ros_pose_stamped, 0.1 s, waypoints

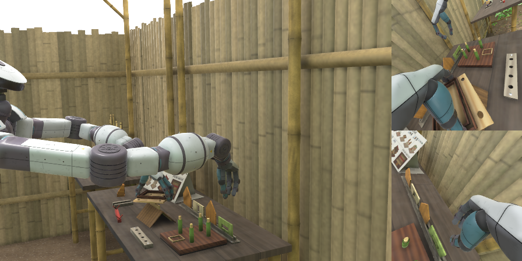R 998 -79 192, 2 2 -100, 71 71 2, 28, tips 21 34 153, 34 82 155, 9 82 155. L 714 200 119, -3 1 -100, -86 51 3, 119, tips 21 25 146, 30 -137 149, 6 -137 151. Base. Camera 535 -1655 672, 20 97 -13, 98 -21 -3
right_pose: {position: {x: 0.9975, y: -0.0793, z: 0.1924}, orientation: {x: 0.384, y: 0.923, z: 0.011, w: 0.006}}
right_gripper: {position: 0.0279}
right_thumb: {thumb_x: 0.0211, thumb_y: 0.0338, thumb_z: 0.1530}
right_index: {index_x: 0.0336, index_y: 0.0821, index_z: 0.1546}
right_middle: {middle_x: 0.0085, middle_y: 0.0822, middle_z: 0.1548}
left_pose: {position: {x: 0.7144, y: 0.2001, z: 0.1188}, orientation: {x: 0.496, y: -0.868, z: -0.011, w: 0.011}}
left_gripper: {position: 0.1190}
left_thumb: {thumb_x: 0.0212, thumb_y: 0.0247, thumb_z: 0.1459}
left_index: {index_x: 0.0300, index_y: -0.1374, index_z: 0.1493}
left_middle: {middle_x: 0.0060, middle_y: -0.1375, middle_z: 0.1510}
base: {forward: 0.0000, left: 0.0000, turn_left: 0.000}

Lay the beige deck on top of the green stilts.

right_pose: {position: {x: 0.9975, y: -0.0795, z: 0.1922}, orientation: {x: 0.384, y: 0.923, z: 0.011, w: 0.005}}
right_gripper: {position: 0.0280}
right_thumb: {thumb_x: 0.0212, thumb_y: 0.0333, thumb_z: 0.1538}
right_index: {index_x: 0.0340, index_y: 0.0836, index_z: 0.1541}
left_pose: {position: {x: 0.7387, y: 0.1514, z: 0.1218}, orientation: {x: 0.438, y: -0.899, z: -0.007, w: 0.006}}
left_thumb: {thumb_x: 0.0192, thumb_y: 0.0117, thumb_z: 0.1489}
left_index: {index_x: 0.0300, index_y: -0.1224, index_z: 0.1533}
left_middle: {middle_x: 0.0060, middle_y: -0.1261, middle_z: 0.1529}
base: {forward: -0.0004, left: -0.0003, turn_left: 0.001}
